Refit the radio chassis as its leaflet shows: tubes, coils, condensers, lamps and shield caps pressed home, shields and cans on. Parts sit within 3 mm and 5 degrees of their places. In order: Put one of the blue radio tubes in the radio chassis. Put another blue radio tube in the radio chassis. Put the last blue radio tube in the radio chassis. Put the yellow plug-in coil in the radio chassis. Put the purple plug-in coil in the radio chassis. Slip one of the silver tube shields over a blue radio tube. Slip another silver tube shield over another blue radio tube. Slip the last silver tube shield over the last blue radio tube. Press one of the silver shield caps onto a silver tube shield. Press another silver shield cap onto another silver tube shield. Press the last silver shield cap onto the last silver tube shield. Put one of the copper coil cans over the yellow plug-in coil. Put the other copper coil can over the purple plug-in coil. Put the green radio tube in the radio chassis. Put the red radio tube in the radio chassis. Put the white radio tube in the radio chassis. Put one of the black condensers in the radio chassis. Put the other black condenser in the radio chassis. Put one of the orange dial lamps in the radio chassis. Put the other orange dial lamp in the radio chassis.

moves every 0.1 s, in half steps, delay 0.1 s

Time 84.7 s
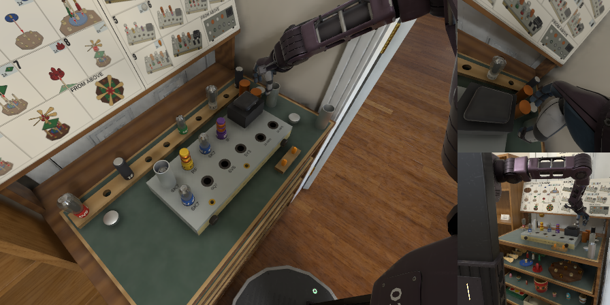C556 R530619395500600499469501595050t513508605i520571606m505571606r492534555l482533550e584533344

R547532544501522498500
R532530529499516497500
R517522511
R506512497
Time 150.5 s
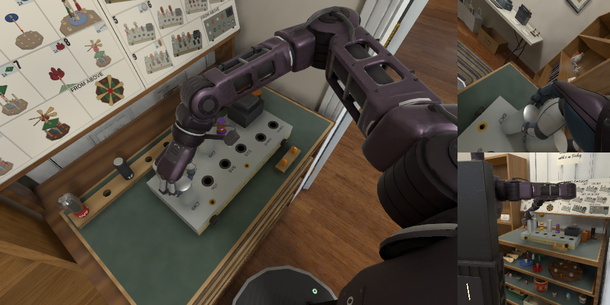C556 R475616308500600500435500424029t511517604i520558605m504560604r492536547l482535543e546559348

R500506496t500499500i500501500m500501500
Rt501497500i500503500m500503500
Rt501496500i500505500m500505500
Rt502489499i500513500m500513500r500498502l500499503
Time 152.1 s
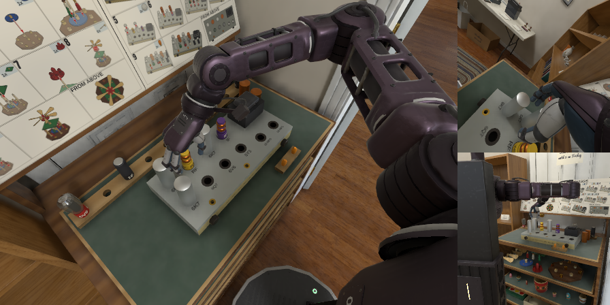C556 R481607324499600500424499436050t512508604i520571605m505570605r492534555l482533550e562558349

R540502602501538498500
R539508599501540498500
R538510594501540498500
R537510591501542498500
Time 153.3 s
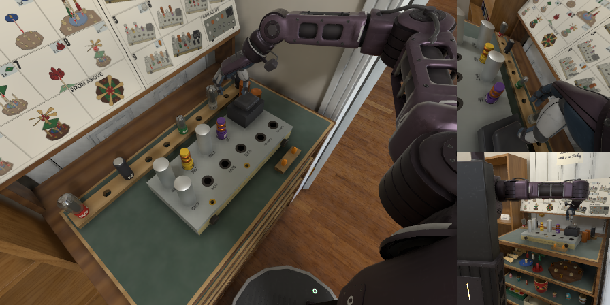C556 R505615385500600499401500515050t512508604i520571605m505570605r492534555l482533550e582558344

R535538590500534500500
R531538581501528498500
R528540570503522495500e426510519
R520532547505516496500e429512518
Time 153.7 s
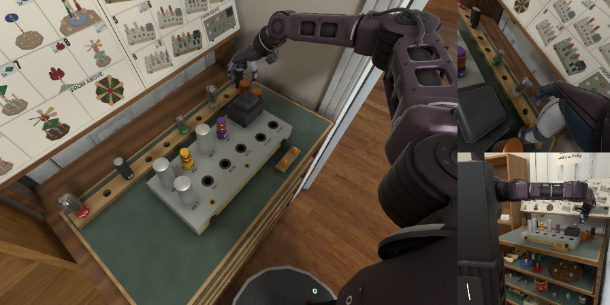C556 R513622405500600498407501536050t512508604i520571605m505570605r492534555l482533550e575560347

R512520525504510497500e438514514
R505510503e451514510
hold
hold
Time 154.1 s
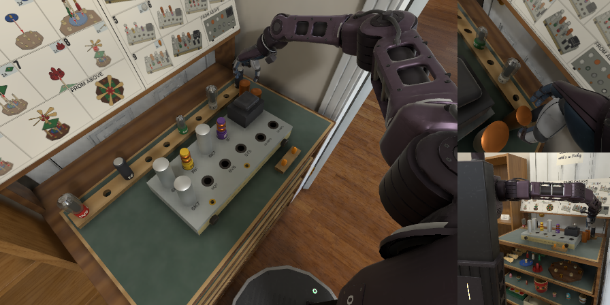C556 R515627413500600499409500542050t512508604i520571605m505570605r492534555l482533550e571561347

hold
hold
R503522481
R499544481499500497500
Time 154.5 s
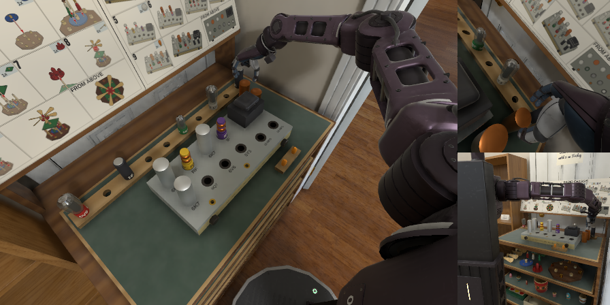C556 R514627413499600499409499542050t512508604i520571605m505570605r492534555l482533550e570561348

R498550483
R500538484
R501520482
R502502480
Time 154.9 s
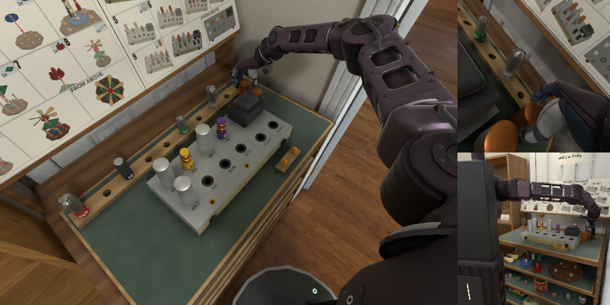C556 R514637413499600499409500542050t512508604i520571605m505570605r492534555l482533550e565564348

hold
hold
hold
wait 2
R502490480
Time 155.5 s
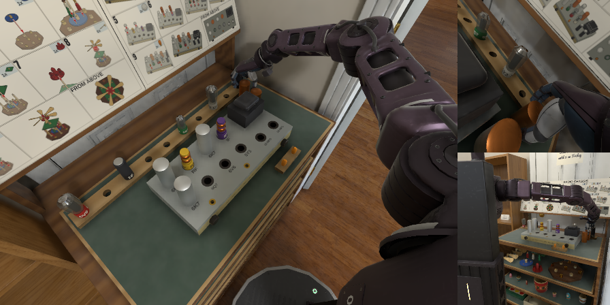C556 R514638413499600499409499542050t512508604i520571605m505570605r492534555l482533550e565564348

hold
hold
R501492482
hold
hold
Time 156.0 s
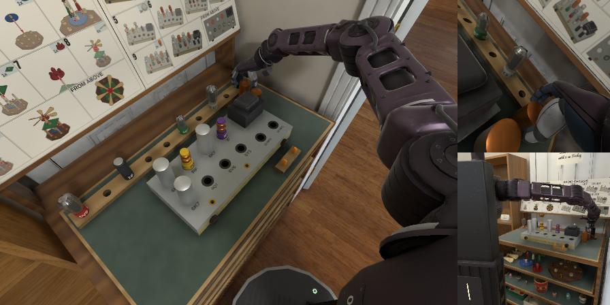C556 R514637413499600499409499542050t512508604i520571605m505570605r492534555l482533550e565564348

Rt500506500i500495500m500495500
R502494480
Ri500495500m500495500
R500494479t500504500i500495500m500496500
Rt500504500i500495500m500496500
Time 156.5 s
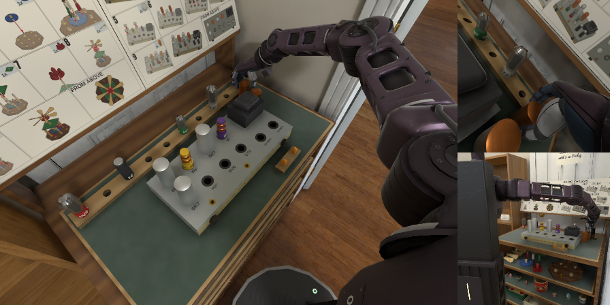C556 R514637413499600499409499542040t513513604i520565605m505565605r492534555l482533550e565564348

Rt500504500i500495500m500496500
Rt500500501i500495500m500496500
Ri500499500m500501500
Rt501507499i500499500m500499500
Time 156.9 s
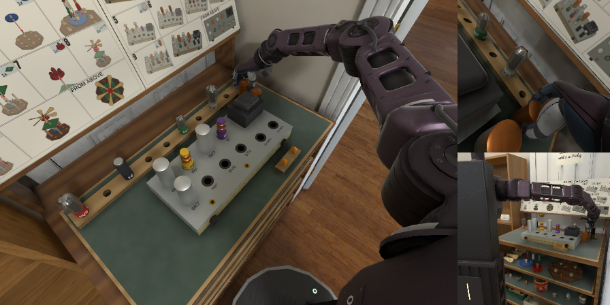C556 R513637413499600499409499542035t512513605i520560605m505561605r492534555l482533550e565564348

Rt501514497i499497499m500496499r500500498l500500498
Rt501516496i499494498m500494498
Rt501514497i499492498m500493498r500500497l501500498
Rt501514497i499491498m500491497l501500498
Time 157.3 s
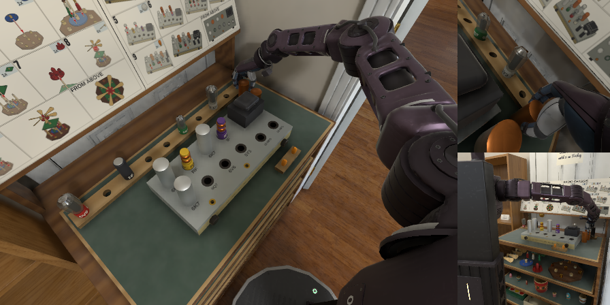C556 R513637413499600499409499542032t513517604i520561605m505562605r492534554l482533548e565564348

R502494480m500491498r500500498
R500494479r500500498l500500498e472526501
R500496479497500496500e469528499
R501490478497500496500t501515497i499492499m499492498r500500498l500500498e476522498
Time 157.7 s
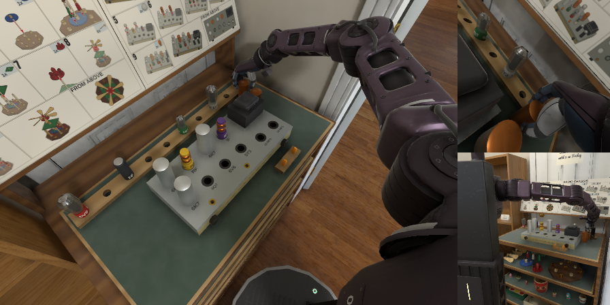C556 R513637413499600500409499542032t513517604i520560605m506561605r492534551l483533546e566564348

R492470473
R487448465499496497500r500500498l500501498
R476426453499492497500
R467414439498488499500
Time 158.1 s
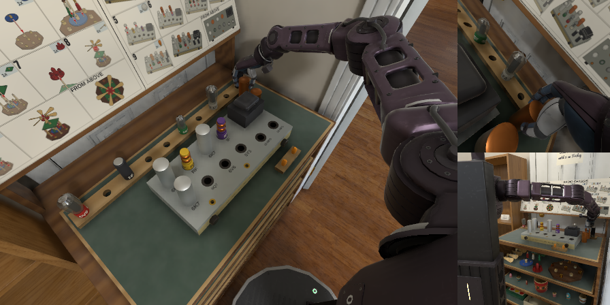C556 R512631411500600500409500541032t513517604i520560605m505561605r492534549l482533544e571561347

R467408432498484499500r500501499l500501499
R468410425499482497500
R466414417499480497500
R464422412498480499500
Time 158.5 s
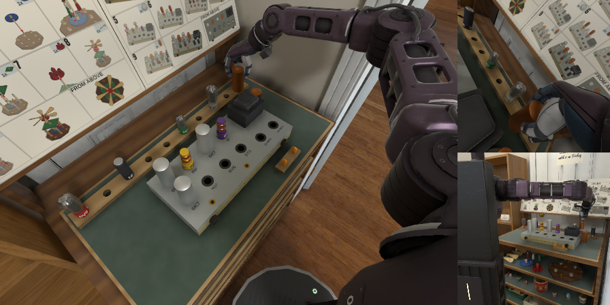C556 R506612399500600500405500531032t513517604i520560605m505561605r492534548l482535543e578558346

R464428407496478498500r499501499
R463436402498476499500
R458446397498476499500
R453460394497476501500
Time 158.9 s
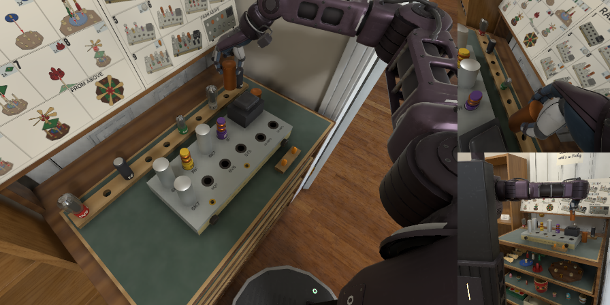C556 R499598381500600501401500516032t513517604i520560605m505561605r491535547l482535543e580556345

R445474392496476500500
R439490391496476498500
R436506392498478499500
R435518394498478499500
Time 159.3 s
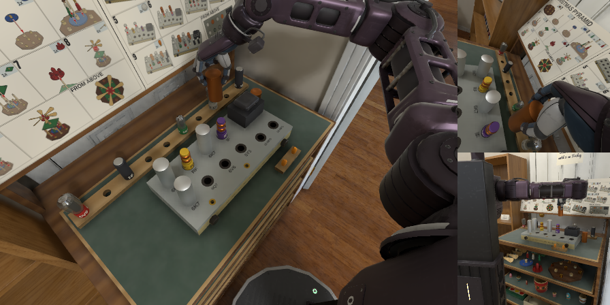C556 R488593361500600500400500500032t513517604i520560605m505561605r491535547l482535543e573557347

R438528393498480499500
R444540403498484499500
R453550415500486500500e468508505
R466550433500488500500
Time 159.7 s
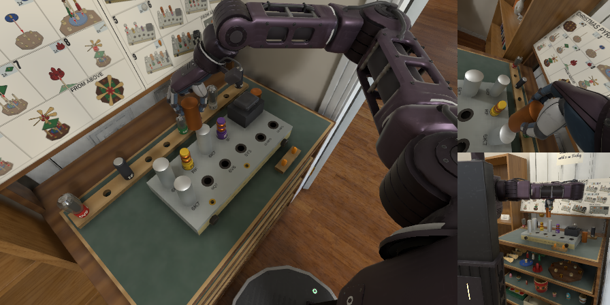C556 R476599341500600500401500488032t513517604i520560605m505561605r491535547l482535543e562559349

R477542451
R488530468498496499500
hold
Rt500515497r500501500
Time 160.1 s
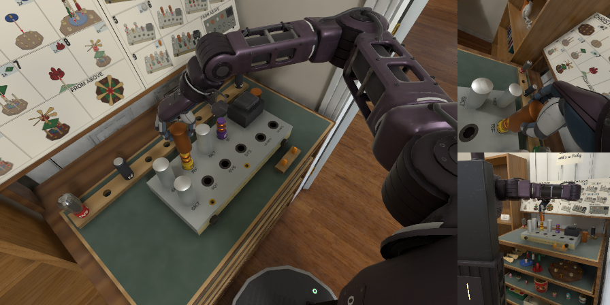C556 R472606334500600500401500484032t513517604i520560605m505561605r491535547l482535543e558561349

R501502494
hold
hold
hold
